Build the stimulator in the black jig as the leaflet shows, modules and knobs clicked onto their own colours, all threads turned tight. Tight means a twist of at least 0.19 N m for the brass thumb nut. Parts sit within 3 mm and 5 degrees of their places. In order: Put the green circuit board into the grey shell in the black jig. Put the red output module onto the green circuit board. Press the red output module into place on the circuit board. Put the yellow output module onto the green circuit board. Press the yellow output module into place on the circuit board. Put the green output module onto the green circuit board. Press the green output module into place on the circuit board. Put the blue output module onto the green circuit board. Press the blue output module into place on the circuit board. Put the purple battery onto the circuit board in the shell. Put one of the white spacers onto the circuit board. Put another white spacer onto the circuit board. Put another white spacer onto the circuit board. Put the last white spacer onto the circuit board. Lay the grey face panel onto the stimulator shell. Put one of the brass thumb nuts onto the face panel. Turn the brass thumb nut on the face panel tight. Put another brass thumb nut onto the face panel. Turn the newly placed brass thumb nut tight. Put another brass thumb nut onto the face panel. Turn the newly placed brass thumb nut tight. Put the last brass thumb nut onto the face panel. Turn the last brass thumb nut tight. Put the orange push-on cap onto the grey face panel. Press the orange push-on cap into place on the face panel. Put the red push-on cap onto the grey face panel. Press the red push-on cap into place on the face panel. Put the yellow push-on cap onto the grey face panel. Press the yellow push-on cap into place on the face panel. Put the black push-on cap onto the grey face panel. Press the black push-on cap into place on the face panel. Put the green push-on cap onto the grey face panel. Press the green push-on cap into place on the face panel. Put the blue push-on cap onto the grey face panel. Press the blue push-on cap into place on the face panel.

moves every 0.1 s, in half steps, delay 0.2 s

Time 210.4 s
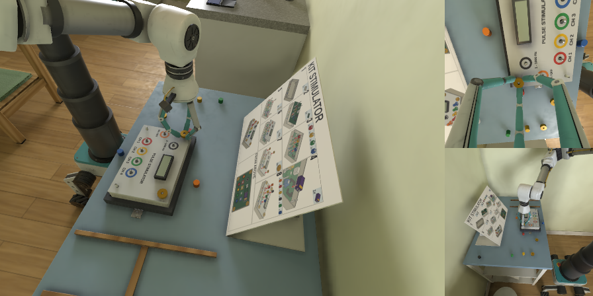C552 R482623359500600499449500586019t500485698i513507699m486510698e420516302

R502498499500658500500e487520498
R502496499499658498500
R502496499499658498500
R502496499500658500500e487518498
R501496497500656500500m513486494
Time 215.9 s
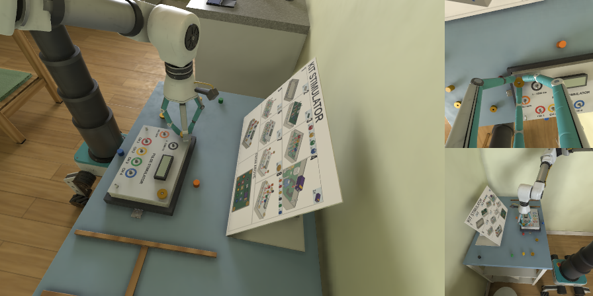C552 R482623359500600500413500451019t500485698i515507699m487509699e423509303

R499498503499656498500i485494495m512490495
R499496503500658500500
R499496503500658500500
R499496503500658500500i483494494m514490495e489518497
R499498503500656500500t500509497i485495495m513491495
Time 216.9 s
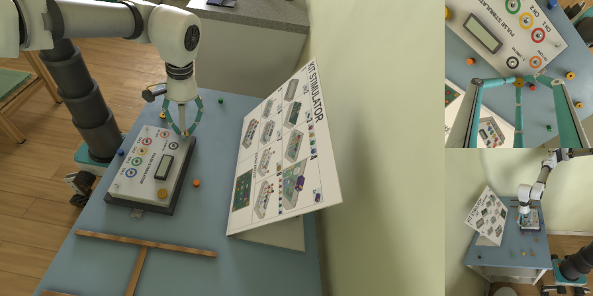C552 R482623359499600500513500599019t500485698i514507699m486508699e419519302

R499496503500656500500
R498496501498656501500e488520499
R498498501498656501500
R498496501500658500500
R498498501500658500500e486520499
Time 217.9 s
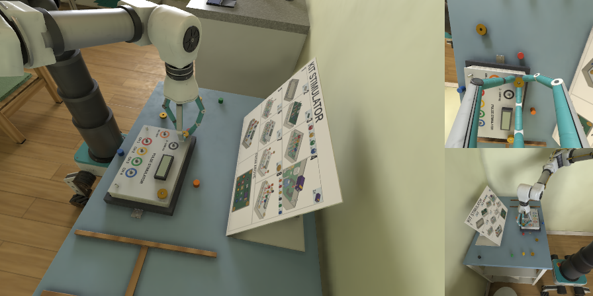C552 R483623360500600501570501429019t500485698i514507699m486508699e414529302

R496496502499650498500t500507498i488496496m510493496
R496496502499612498500t500502499i496499499m503498499
R496496502500558500500t500499500i501500500m500501500e496504500
R498496501500484500500t500499500i501501500m499501500
R499496503500420500500t500499500i501501500m498501500
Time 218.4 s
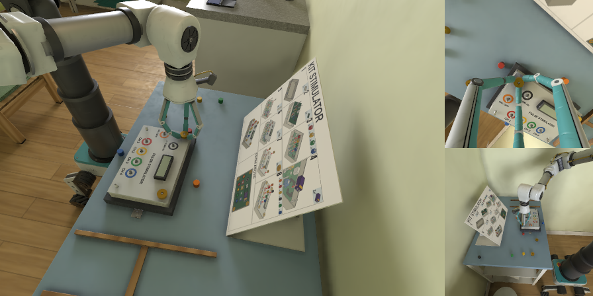C552 R482623359501600501479501402020t500484699i515508699m485508699e412533303

R498496501500378500500t500498500i502502500m498501500
R498496501500360500500t500496500i503502500m497502500e511474494
R496498502500356500500i503502500
R499496503500354500500i503502500m498501500
R497498504500354500500t500499500e512474496
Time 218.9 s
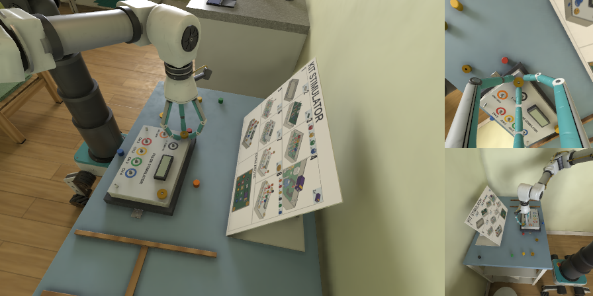C552 R482623359500600501540501408028t500480699i518510699m482510699e413529302

R499498503500354500500t500499501m499501500
R499498503500354500500t500498501
R499498503500354500500
R499496503500354500500e510476497
R499498503500354500500
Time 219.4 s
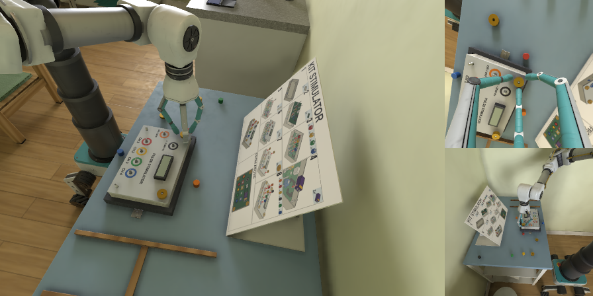C552 R482623359499600500599501488033t500477700i520511700m480512699e416524302

R499496503500354500500
R497498504500354500500
R496498502500354500500e508476498
R499496503500352500500
R498496501500352500500
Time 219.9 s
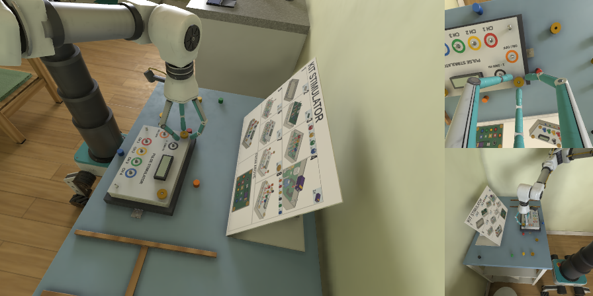C552 R482623359499600500560500580034t500477700i520511700m480512699e418520302

R499498503500354500500
R496498502500354500500e506478499
R499498503500354500500
R497498504500354500500
R499498503500354500500e509476500
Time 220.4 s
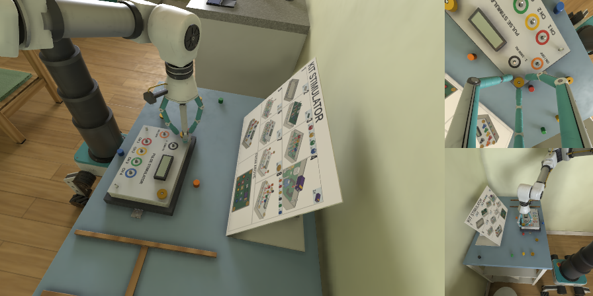C552 R482623359500600500461500592034t500477700i520511700m480512699e420515302

R496498502500354500500
R499496503500354500500
R498496501500354500500
R499496503500352500500t500503500i497499500m502499500e507476501
R498498501500352500500t500506500i495498500m504497500
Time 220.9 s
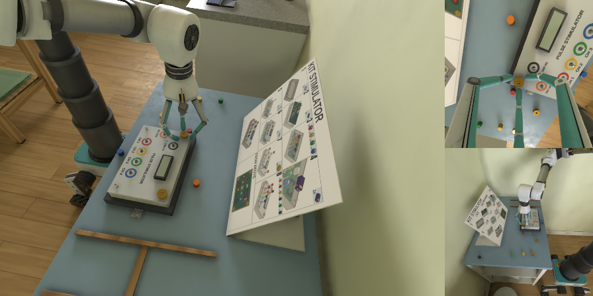C552 R482623359500600500401500513034t500477700i520511700m480512699e422511302

R499498503500360500500
R499500503502400499500t500506500i496497500m504498500
Ri496497500m504498500
Rt500504498i495497498m505497498
R496498502500494500500t500510496i488493495m513493495
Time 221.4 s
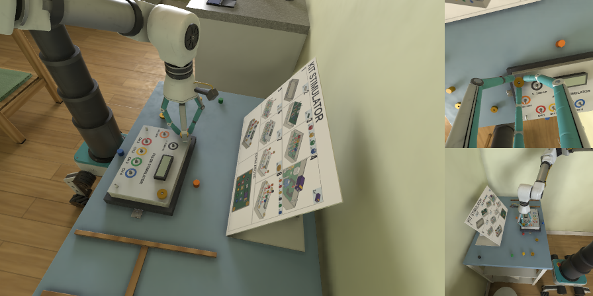C552 R483623359500600500429500429022t500483700i515509700m484509699e423508303

Rt500516494i481489492m520489492
Rt500516494i481489492m520490492
hold
R496496502500526500500i481489492
R496496502500570500500t500515495e494506497
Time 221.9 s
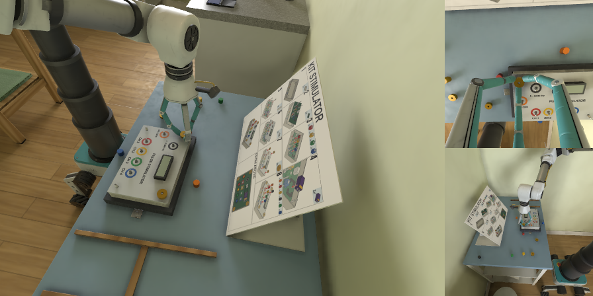C552 R483623360500600500433501426018t500485698i514508699m486507699e423508303

R496496502500612500500
R498496501498638501500
R498496501498646501500t500512496i482495494m514488494
R498496501498650501500t500510497i484498495m510490495e489520497
R498496501499650498500m510489495
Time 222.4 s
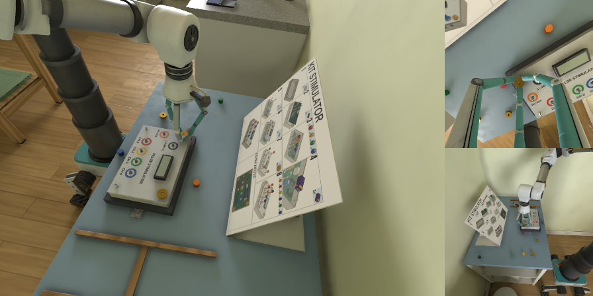C552 R482623359500600500401500488018t500485698i515505699m487510699e422511302

R499498503499650498500m512490495
R499496503500648500500t500509497e490522498
R499496503500650500500
R500496504500650500500
R500498504500650500500e490518498
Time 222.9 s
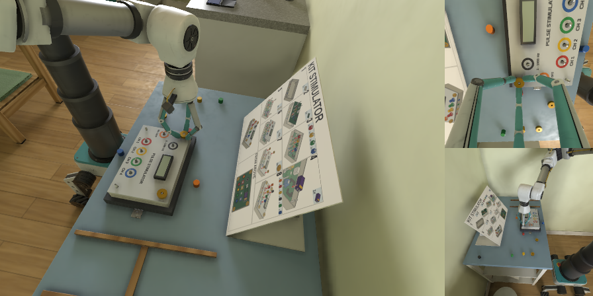C552 R482623359500600500442500581019t500485698i513508699m485509699e420515302

R499496503500650500500
R499496503500650500500
R499496503498650501500
R499496503498650501500t500510497i484496494m514489494e487520498
R498498501500626500500t500505499i492498498m507494498
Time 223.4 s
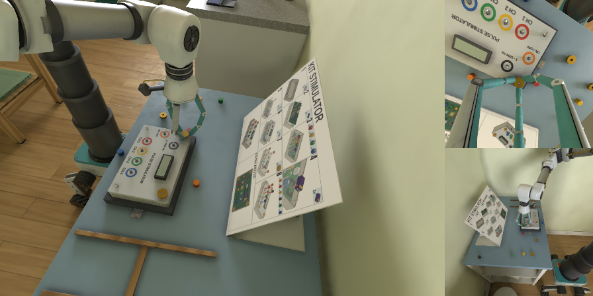C552 R482623359499600500543500590019t500485698i514508699m486509699e418520302

R498496501500584500500t500499500i499500500m500500501
R498496501500520500500i501501500m499500500
R496496502500448500500t500498500m498500500
R498496501500396500500i501502499m498500499e505480497
R496496502500366500500t500497500m497501500
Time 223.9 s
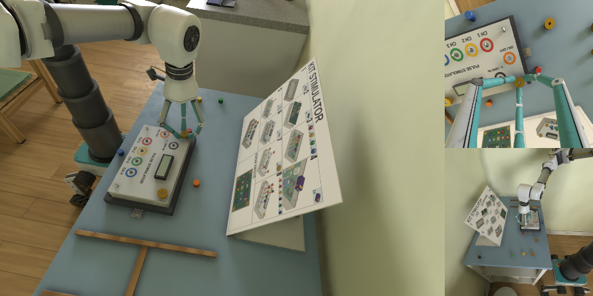C552 R482623359499600500578500562022t500484699i516508699m484509699e417522302

R498498501500378500500t500499500m500500501
R497500504500414500500t500505499i492496498m508495498
R499500503500454500500t500512496i484491495m517490494
Rt500502501i499499501m501500500
Rt500501500i498499500m506498499
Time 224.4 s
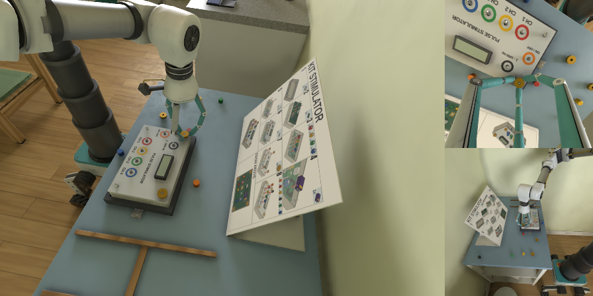C552 R482623359499600500517500598019t500485698i514508698m484508699e419519302

R496498502499498498500t500506499i490495497m514494496
Rt500513495i481490492m522489492
Rt500513495i481489492m521489491
Ri482490492m521489491
R499498503500502500500i482491493m522489491
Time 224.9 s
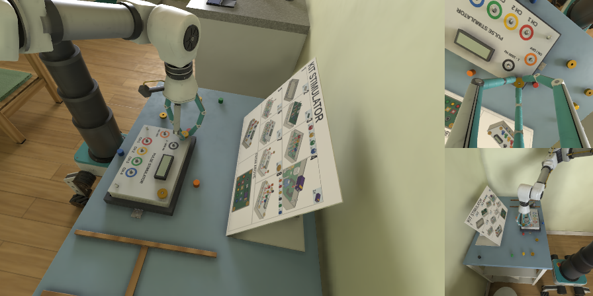C552 R482623359500600500514500599018t500486698i513507698m485508699e418519302

R499498503500516500500
R499498503500532500500
R498498501500544500500e500500500
R498498501500548500500
R498496501500548500500i480494493m519486492
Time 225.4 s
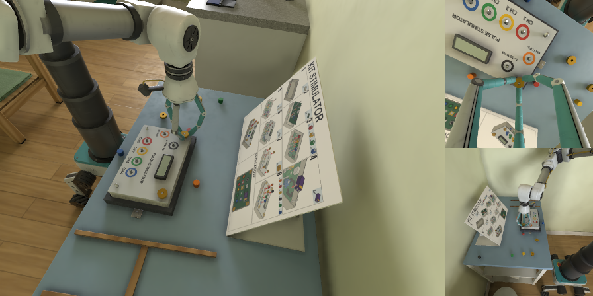C552 R482623359500600500528500596018t500486698i514505698m486509699e418519302

R496496502500548500500
R497498504500540500500t500509497i481497494m515486493
R499498503500530500500t500507498i483499495m513488494
R499498503498522501500t500509497i481498494m515486493
R498498501498518501500t500511496i479496493m518486492
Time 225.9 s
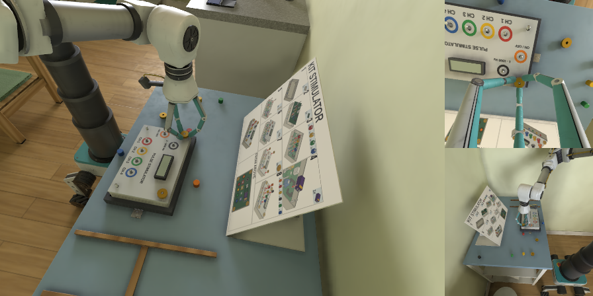C552 R482623359500600500556500583018t500486698i514506698m486509699e418520302

R498498501500516500500t500512496i478495492m519485492
R498498501500516500500
R498496501500516500500
R498498501500516500500
R498498501500518500500
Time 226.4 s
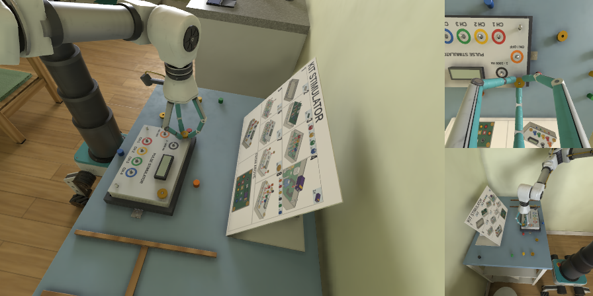C552 R482623359499600500565500576018t500486698i514506698m485509699e417521302

R498498501500518500500i478496492
R498496501500518500500
R498498501500496500500
hold
Ri477497492m518484491
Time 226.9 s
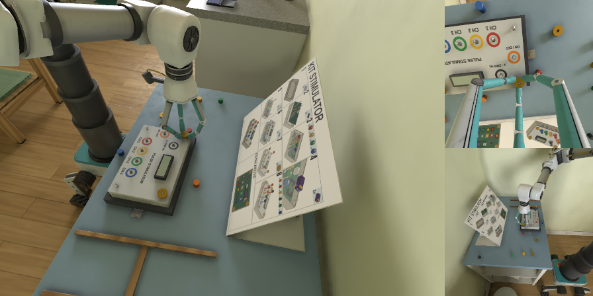C552 R482623359499600501572500569018t500486698i514506698m485509699e417521302

hold
hold
R499498503499508498500t500515495i473493489m524482489
R499498503499518498500t500526489i460485480m538475479
R499498503497524499500t500531486i454482475m543472474
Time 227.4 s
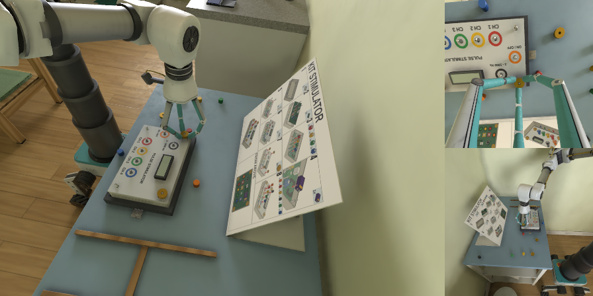C552 R482623359500600501570500572018t500487698i513507698m485508699e417521302

R498498501498526501500i454482474m544471473
R501498502500526500500
R501498502500526500500
R500496500500526500500
R500496500500526500500
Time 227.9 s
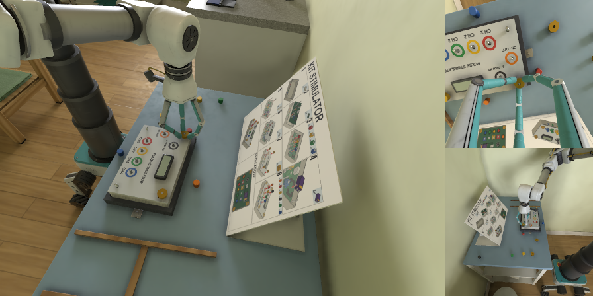C552 R482623360500600500581500559016t500488697i513506698m486509699e417522302

R501498502500526500500i453484475m543469473
R501498502499526498500
R501496502499526498500
R500496500500526500500
R500498500500526500500i452485474
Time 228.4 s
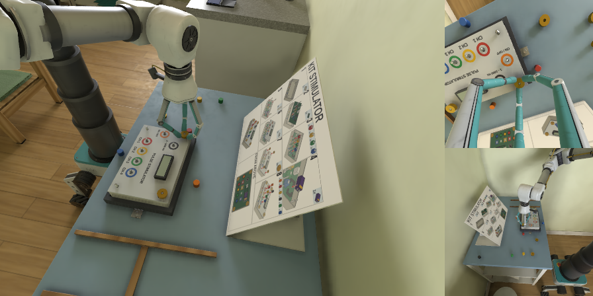C552 R482623360500600500590500543016t500488697i513506698m486509699e416523302

R500498500500526500500
R500496500498526501500e500500500
R500496500498526501500
R500496500500522500500i452486474m543468473
R501498502500516500500
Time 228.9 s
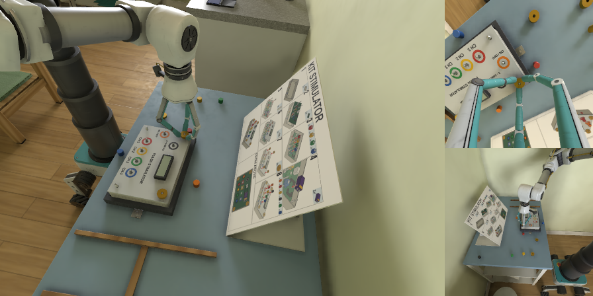C552 R482623360500600500596500527016t500488697i513506698m486509699e416524302

R500496500500512500500
R500496500500510500500i451487474m543467472
R500496500500510500500
R500498500500510500500
R501498502500510500500t500529487m542467473
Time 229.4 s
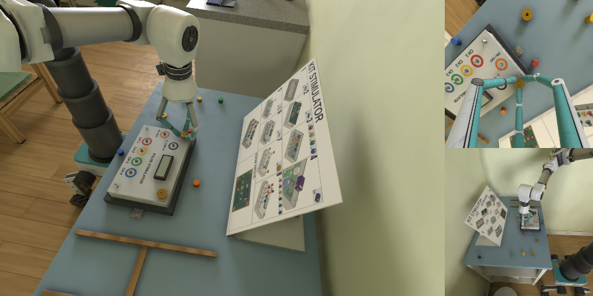C552 R482623360500600500598500518016t500488697i513506698m486509699e416524302

R501496502500510500500
R500496500500510500500
R500496500500510500500i451488474m543467472
R500498500500510500500
R500498500500510500500
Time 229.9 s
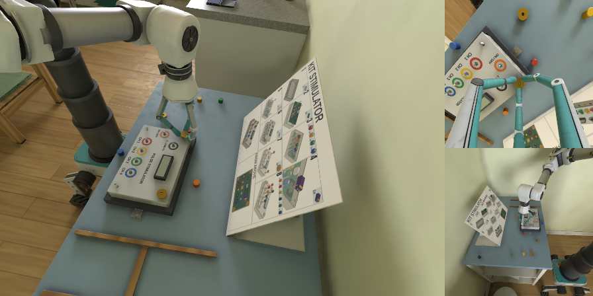C552 R482623360500600500599500512016t500488697i513506698m486509699e415525302

R500498500499508498500
R500496500499510498500
R500496500500510500500
R500496500498510501500t500529488i450489474m542466472
R500498500498510501500
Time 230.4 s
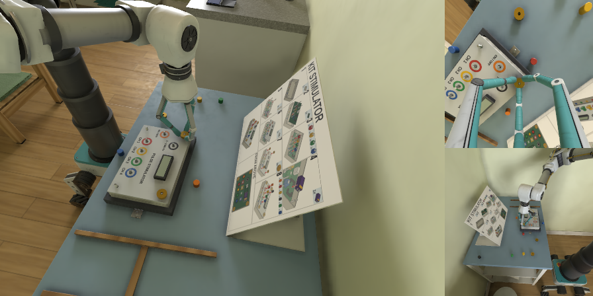C552 R482623360500600500600500507016t500488697i513506698m486509699e415525302

R500498500500510500500
R500498500500516500500
R500496500500520500500m543468473e499496498
R500496500500524500500
R500496500500526500500
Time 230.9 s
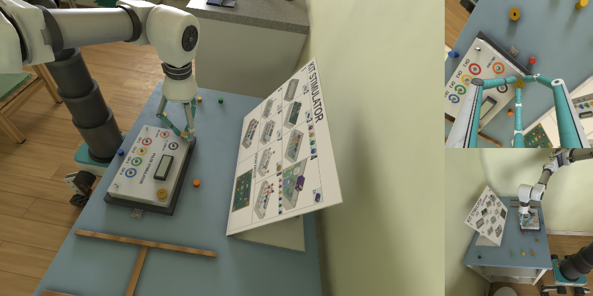C552 R482623360500600500600500498016t500488697i512507698m485508699e415525302

R498498501500494500500
hold
hold
hold
hold
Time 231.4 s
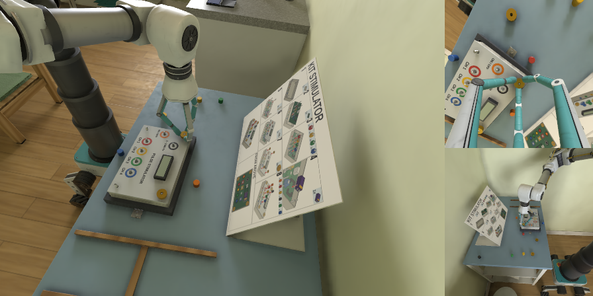C552 R482623360500600500600500498016t500488697i512508698m484508699e415525302

Rt500514495i475491490m523483489
Rt500499500i500500501m500500501
Ri501501500m499500500
Rt500499500m499501500
Rt500499499i500502499m498500499
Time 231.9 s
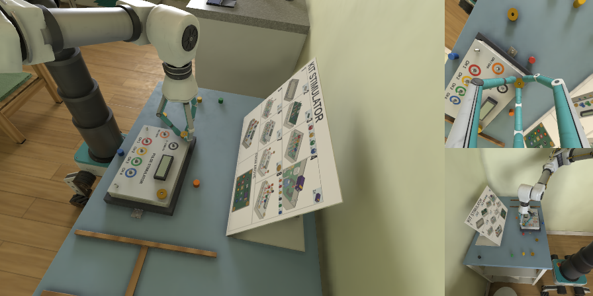C552 R482623360500600500600500498021t500485698i515508699m483509700e415525302

R499498503t500498500i500502500m498501500
Rt500497500i501502500m497501500
Ri501502500m498501500
Rt500499500
Rt500499500i501501500
R497496504t500497501i502500500m500501500
Rt500496502i503500501
Rt500496502
Ri502501501m500501500
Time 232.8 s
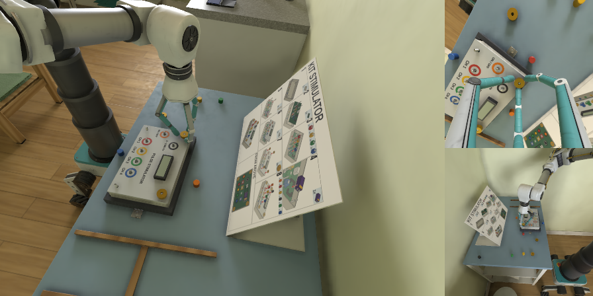C552 R482623360500600500600500498029t500480698i517511698m480511699e415525302

hold
Rt500499500
R499494503500498500500i501500500m499501500
R499474503500486500500t500499500
R498452513500470500500
R493450551500444500500
R488462597500420500500
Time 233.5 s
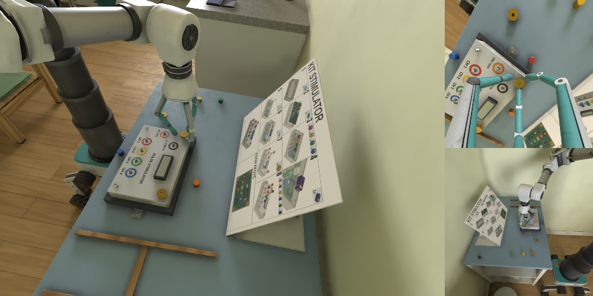C552 R482621360500600500600500502035t500476700i520512699m479512699e415524302

R484480628500400500500
R482490638500390500500
R482494638500388500500e574502558
R482496634500386500500
R483498631500386500500
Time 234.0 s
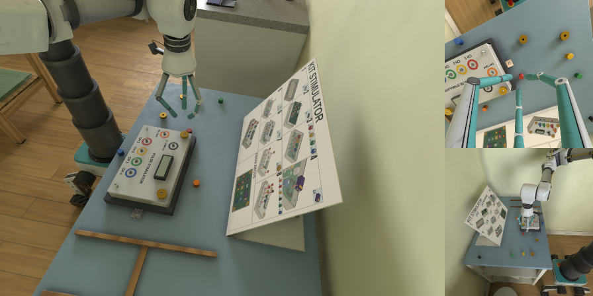C552 R480615380500600500580500559035t500476700i520512699m479512699e427524310

R483498631500386500500
R482500634500386500500
R483508631500390500500e569498588
R487538600500400500500
R491568559500416500500
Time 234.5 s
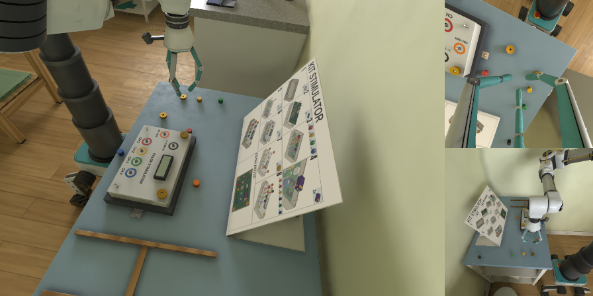C552 R476615407500600500512500599035t500476700i520512699m479512699e443524327

R494576523502438499500
R495564507502458499500
R496538502502476499500
R499518503
hold
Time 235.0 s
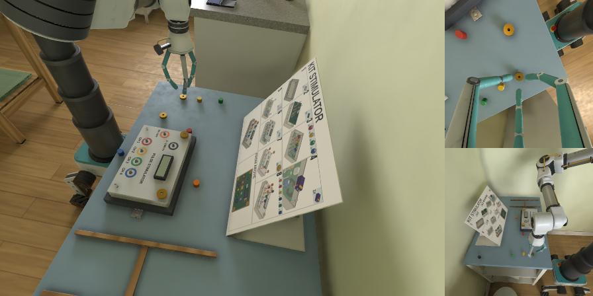C552 R475628417500600500462500593035t500476700i520512699m479512699e446529335

hold
hold
R496498502
R496498502500488500500
R496500502500464500500
R499502503500438500500
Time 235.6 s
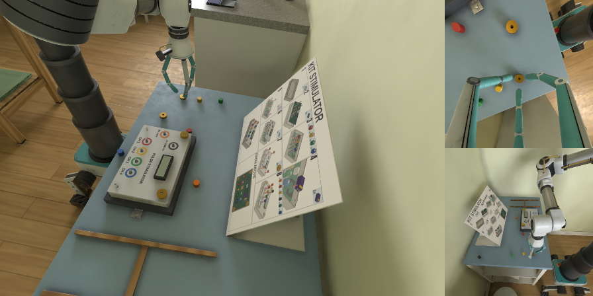C552 R475629417500600500459500591035t500476700i520512699m479512699e446529335

R499504503500414500500
R499506503500404500500e516470509
R496510502500402500500
R497518504499422498500
R497528504500452500500
